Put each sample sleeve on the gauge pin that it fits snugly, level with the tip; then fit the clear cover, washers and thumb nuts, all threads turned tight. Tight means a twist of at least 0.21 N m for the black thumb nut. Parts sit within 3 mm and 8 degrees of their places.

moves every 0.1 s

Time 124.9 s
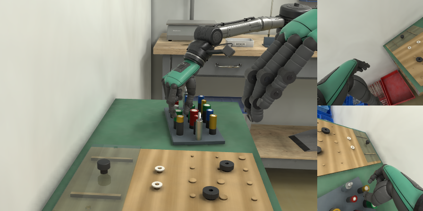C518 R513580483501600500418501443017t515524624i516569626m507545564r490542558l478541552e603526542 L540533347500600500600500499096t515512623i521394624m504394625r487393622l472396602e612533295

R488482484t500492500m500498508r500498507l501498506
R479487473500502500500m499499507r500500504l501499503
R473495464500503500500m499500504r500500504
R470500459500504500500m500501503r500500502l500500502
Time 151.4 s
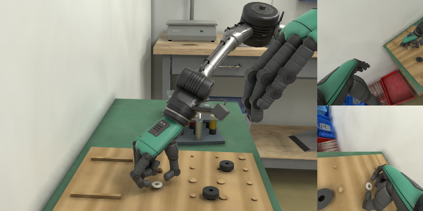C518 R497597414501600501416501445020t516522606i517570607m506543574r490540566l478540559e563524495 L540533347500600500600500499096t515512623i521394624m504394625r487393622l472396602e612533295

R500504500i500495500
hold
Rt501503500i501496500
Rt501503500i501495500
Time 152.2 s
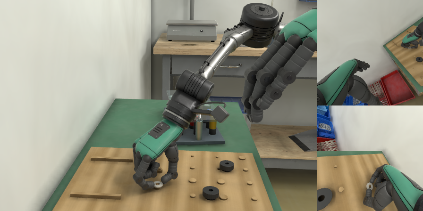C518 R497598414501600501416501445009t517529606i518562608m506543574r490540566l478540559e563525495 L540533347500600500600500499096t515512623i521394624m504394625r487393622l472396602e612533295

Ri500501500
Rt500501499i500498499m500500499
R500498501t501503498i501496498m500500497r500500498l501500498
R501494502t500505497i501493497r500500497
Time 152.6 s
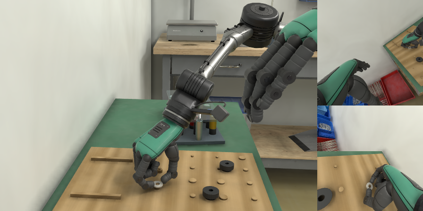C518 R497597414501600501416501445008t518530606i518562608m506543573r490540565l479540558e563525495 L540533347500600500600500499096t515512623i521394624m504394625r487393622l472396602e612533295

R505488510m500500497r500500497l501500497
R509484520500501500500t500506497i501492496m500500497r500500497
R514482531m500500497r500500497l500500498
R519483540500502500500m500500497r500500497l500500498e521487538
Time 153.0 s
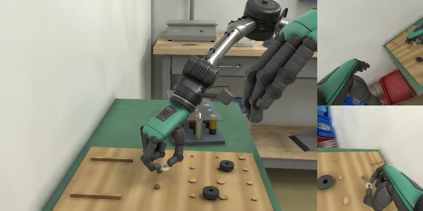C518 R501592422500600501416501446008t518530607i518562608m506544569r490540562l479540556e567522504 L540533347500600500600500499096t515512623i521394624m504394625r487393622l472396602e612533295

R521483545500502500500t500505497m500500497r500500497l500500498e526488541
R522485546500502499500e529494542
R521485546500503499500m500500497r500501497l500501498e533496540
R522487547501503499500e534499537
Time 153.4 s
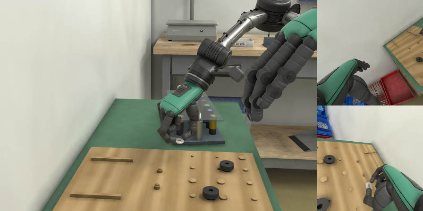C518 R511585444500600501414500450008t518530607i518562608m506544565r490540558l479540553e579518521 L540533347500600500600500499096t515512623i521394624m504394625r487393622l472396602e612533295

R522487547501503499500e537503536
R521486546500502500500m500501498r500501499l500501499e540506534
R521488546500502500500
R520489544500502499500
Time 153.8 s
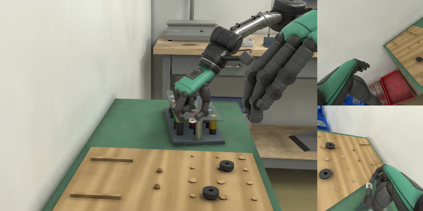C518 R519579464499600500412500453008t518530607i518562608m506545563r490541557l478541552e596521537 L540533347500600500600500499096t515512623i521394624m504394625r487393622l472396602e611533295

R517492537500502499500m500501499r499501499l500501499
R513496530
R509499520
R505501512
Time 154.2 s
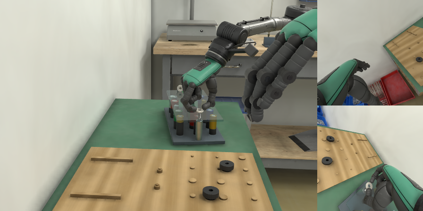C518 R524578475500600500411500454008t518530607i518562608m506545562r490542556l478542551e608527544 L540533347500600500600500499096t515512623i521394624m504394625r487393622l472396602e611533295

R502501506
R501500502
hold
hold
R499502501
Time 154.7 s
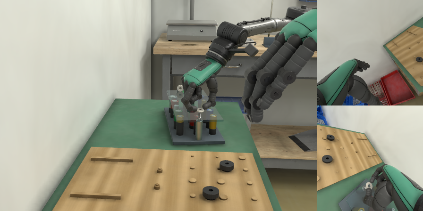C518 R525578476500600500411500454008t518530607i518562608m506545562r490542556l478542551e609528544 L540533347500600500600500499096t515512623i521394624m504394625r487393622l472396602e611533295

R499504502
R499506501
R500507500
R500508500
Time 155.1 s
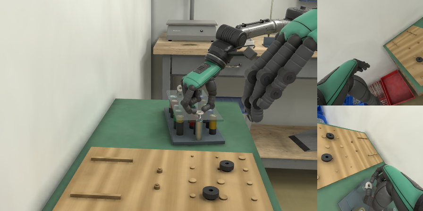C518 R524580477500600501411500454008t518530607i518562608m506545562r490542556l478542551e609528544 L540533347500600500600500499096t515512623i521394624m504394625r487393622l472396602e611533295

R500509500
R500507500
R501504500
hold
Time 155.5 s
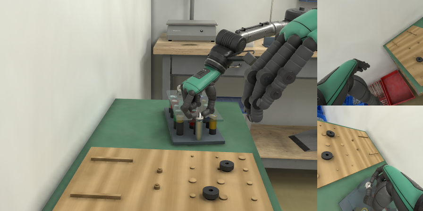C518 R524583477500600500411500454008t518530607i518562608m506545562r490542556l478542551e609529544 L540533347500600500600500499096t515512623i521394624m504394625r487393622l472396602e611533295

R500501500t499505497i502492496r500501500
hold
hold
R500500500500502499500t500504498i501494497
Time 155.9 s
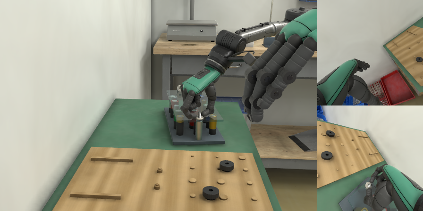C518 R524584477500600500411500454008t517530607i519562608m506545562r490543556l478542551e609529544 L540533347500600500600500499096t515512623i521394624m504394625r487393622l472396602e611533295

R501500500500503499500t500501499i500498499e500495499
R500500499500503500500t500499500i499500500
R500499499500503501500t500498500i499501500
R500497500t500497500i500503500
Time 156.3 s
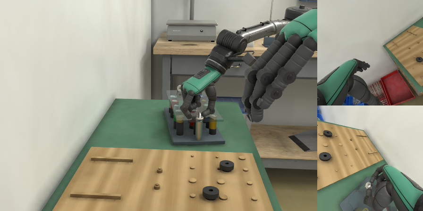C518 R524584477500600500409500458009t517529607i518562608m506545562r490543556l478542551e609528544 L540533347500600500600500499096t515512623i521394624m504394625r487393622l472396602e612533295

R500494499t500496500i500505500m500499502r500499501l500499501
R502493494500499500500t499492500i499510500m500499505r500500503l501498504
R505494486500497500500t497489501i498513500m500499506r500499504l500499503
R508498473500494500500t498492500m500500506r500497505l501498505
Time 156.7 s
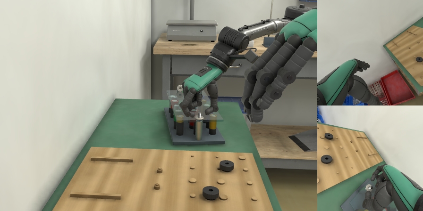C518 R525581474500600500410500456022t516521607i517572608m506544567r490542559l478541554e608527544 L540533347500600500600500499096t515512623i521394624m504394625r487393622l472396602e612533295

R512503460500490500500m500500506r500498506l500500503
R514507452500485500500t501499499m500499505l500500503
R515510449500483500500r500501503l500500502e472487483
R515514449500484500500m500500502
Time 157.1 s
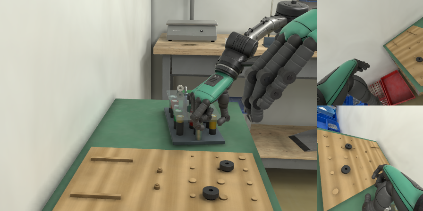C518 R531584455500600501420501440028t516517607i516577608m506543573r490540565l478540558e598523538 L540533347500600500600500499096t515512623i521394624m504394625r487393622l472396602e611533295

R515517453500486500500r500500501
R512519461500489500500r500500501l501500501
R509518471499492500500
R506514481499495500500l500499501
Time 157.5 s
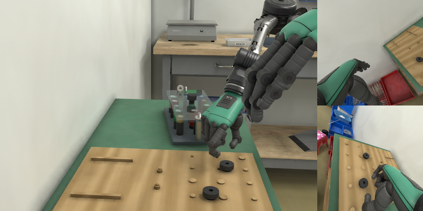C518 R536592438500600502432501427029t516517607i516577608m506544574r490540566l479540559e586521530 L540533347500600500600500499096t515512623i521394624m504394625r487393622l472396602e611533295

R504509489l500499501e491499492
R502504495500499500500
hold
hold
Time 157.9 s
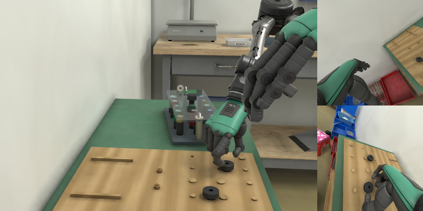C518 R537594434500600502434501425029t516517607i516577608m506544574r490540566l478539560e584521528 L540533347500600500600500499096t515512623i521394624m504394625r487393622l472396602e612533295

hold
R498506501t500503500i500497500
R497511502t501505500i501495500
R498511502i501495500
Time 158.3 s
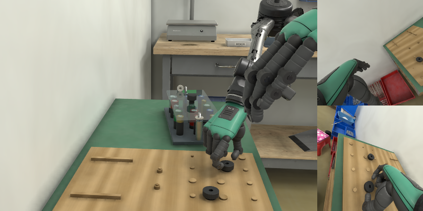C518 R537597435500600501434501425025t516519607i516575608m506544574r490540566l478539560e583522528 L540533347500600500600500499096t515512623i521394624m504394625r487393622l472396602e612533295

R499508501t501503500i501495500
R500504500t500502500i500495500
Ri500495500
Rt500501500i501495500
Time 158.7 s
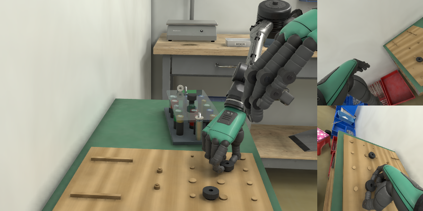C518 R536599435500600501433501425018t517523607i517569608m506544574r490540566l478539560e583523527 L540533347500600500600500499096t515512623i521394624m504394625r487393622l472396602e612533295

Rt501503500i501495500
Rt500501499i500498499
Rt500504499i500496498m500500498r500500498l501500498
Rt500507497i501494496m500500497r500500497
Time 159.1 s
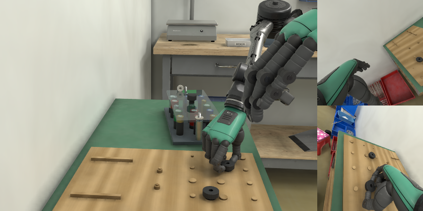C518 R536599435500600502433501425017t517523606i517567608m506544574r490540566l479539559e583523527 L540533347500600500600500499096t515512623i521394624m504394625r487393622l472396602e612533295

R500497500i501493497m500500497l501500497
R500493501t500508498i501491497m500500497r500500497l501500497
R499485507m500500497r500500497
R498477515m500500497r500500497l500500498
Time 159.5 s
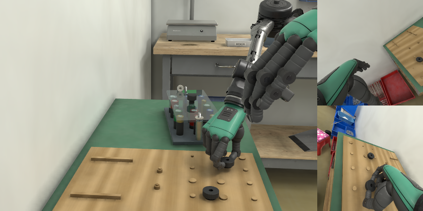C518 R536596436500600501433501425015t517525607i517566608m506544570r490540562l479539556e585522529 L540533347500600500600500499096t515512623i521394624m504394625r487393622l472396602e612533295

R497471525500501500500m500500497r500500497l500500498
R495468534
R494471541500501500500m500500497r500501497l500501498e534501522
R493477546500502500500
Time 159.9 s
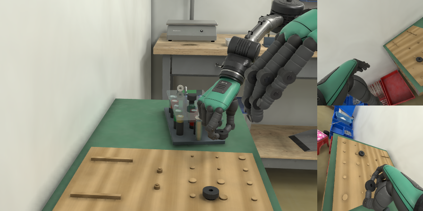C518 R534583450500600501433500426015t517525607i517567608m506544567r490540559l479539553e597522537 L540533347500600500600500499096t515512623i521394624m504394625r487393622l472396602e612533295

R493483549m500500497l500501498
R493487550501502500500r500501498
R492490551501502500500
R492492551500502500500m500501499r499501499l500501499
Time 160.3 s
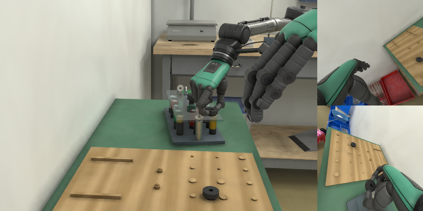C518 R531577471499600501431500428015t517525607i517567608m506544564r490541557l479540552e610529545 L540533347500600500600500499096t515512623i521394624m504394625r487393622l472396602e611533295

R493494552500502500500
R493495552501502499500
R492495552501502499500r500502499l500501500
R492495551501502500500
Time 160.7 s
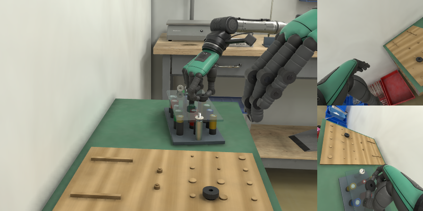C518 R528575491500600500429500430016t517525607i517567608m506545563r490542556l478541551e618534547 L540533347500600500600500499096t515512623i521394624m504394625r487393622l472396602e611533295

R493495551500502500500
R493495552500503500500
R493496552
R493497551501502500500
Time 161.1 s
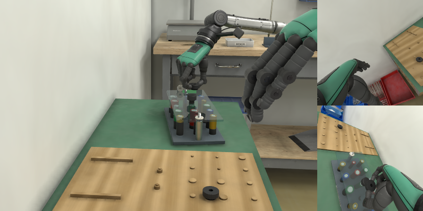C518 R524573513500600500427499432016t517525607i517567608m506545563r490543555l478542551e622536548 L540533347500600500600500499096t515512623i521394624m504394625r487393622l472396602e611533295

R493500550
R493503547501501500500e494495500
R494506539500501500500e494495500
R496509530e494497500
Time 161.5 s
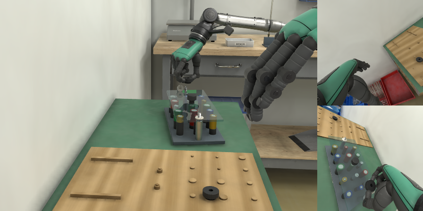C518 R521573533499600500426499433016t517525607i517567608m506545563r490543555l478542551e620534548 L540532347500600500600500499096t515512623i521394624m504394625r487393622l472396602e612532295

R498510520501501499500e496500500
R499506511e498500501
R499503505e500500500
Re500499500
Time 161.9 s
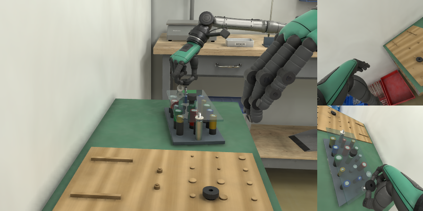C518 R520577541500600500425500434016t517525607i517567608m506545563r490543555l478542551e618534547 L540533347500600500600500499096t515512623i521394624m504394625r487393622l472396602e612533295

hold
hold
hold
hold
R501501500
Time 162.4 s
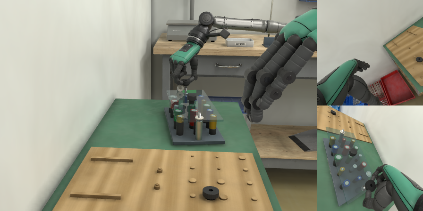C518 R520577541500600500425500434016t517525607i517567608m506545563r490543555l478542551e618534547 L540533347500600500600500499096t515512623i521394624m504394625r487393622l472396602e612533295

R501504500500500499500
R501506500
R501506499
R501506499
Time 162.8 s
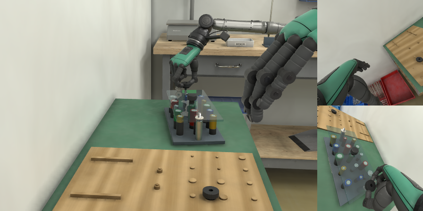C518 R520579541501600500425501434016t517525607i517567608m506545563r490543555l478542551e618534547 L540533347500600500600500499096t515512623i521394624m504394625r487393622l472396602e612533295

R500505500
hold
hold
hold
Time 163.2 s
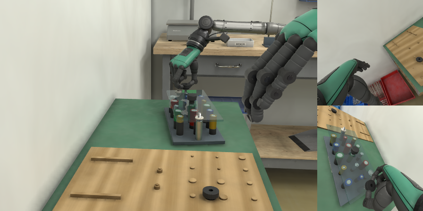C518 R520580541501600500425501434016t517525607i517567608m506545563r490543555l478542551e618535547 L540533347500600500600500499096t515512623i521394624m504394625r487393622l472396602e612533295

R500500500500512500500
R501500500500524501500
R501500500500533501500
R501500500500538500500
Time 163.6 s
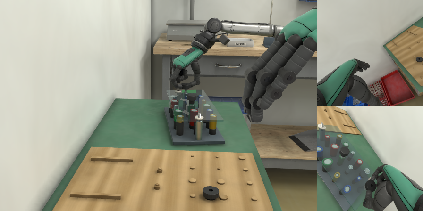C518 R520581541501600500406501466016t516525607i517567608m506545563r490543555l478542551e624537549 L540533347500600500600500499096t515512623i521394624m504394625r487393622l472396602e612533295

R501500500500534501500
R501499500500526501500
R501499500500515500500
hold
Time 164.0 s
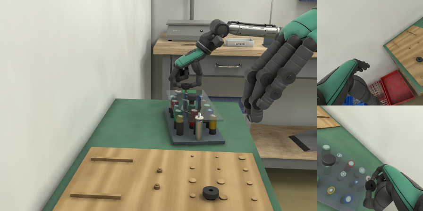C518 R520581541501600500400501497016t516525607i517567608m506545563r490543555l478542551e628539549 L540533347500600500600500499096t515512623i521394624m504394625r487393622l472396602e612533295

hold
hold
R501499491500500501500t501504498i501495498
R503498484t499500500i500499500
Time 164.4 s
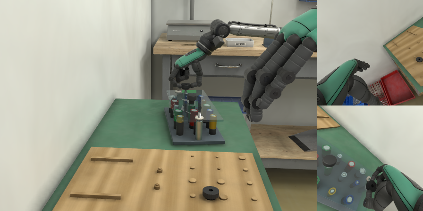C518 R521581540500600500400500498015t516526606i517567608m506545563r490543555l478542551e629540549 L540533347500600500600500499096t515512623i521394624m504394625r487393622l472396602e612533295

R512498484t500499500i500501500e511509499
R519498493t500496501i500503500e517513499
R511500503t500496500i500503500e510509499
R497499512t500496500i500503500
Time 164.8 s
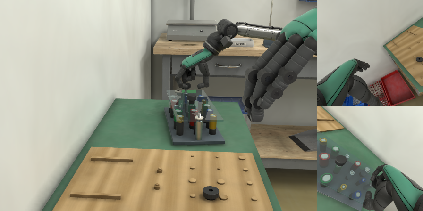C518 R525580537500600500400500497019t516523607i518568608m506545563r490543555l478542551e633543549 L541532347500600500600500499096t515512623i521394624m504394625r487393622l472396602e611533295

R494501517i499505500m500499504r500498504l501498502
R497500522i498507500m500500506l500499503
R505501524i498503499m500500506r500498507l501498506
R508502519500501500500i498497498m500500506r500500504l500499504
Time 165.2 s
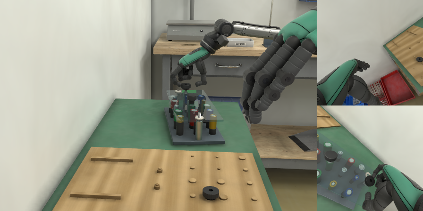C518 R524580544500600500400500498026t516521607i516580609m506545569r490541561l478540555e632543549 L540533347500600500600500499096t515512623i521394624m504394625r487393622l472396602e611533295

R488501511i499494498m500499505r500500504
R467500503t501500500i500494498m500499504r500500502l500500502
R475500494i500497500r500500502
R496500488r500500502
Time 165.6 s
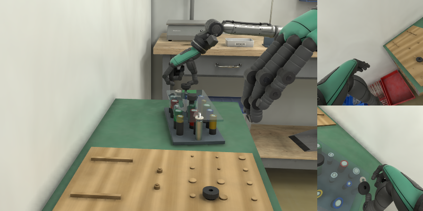C518 R517580545500600500400500498024t513519607i517573607m506543574r490541564l478540558e625538549 L540533347500600500600500499096t515512623i521394624m504394625r487393622l472396602e611533295

R506500483l501500501
R502500481r500499501
R493500481t506503499r500499501
R491499483l500499501
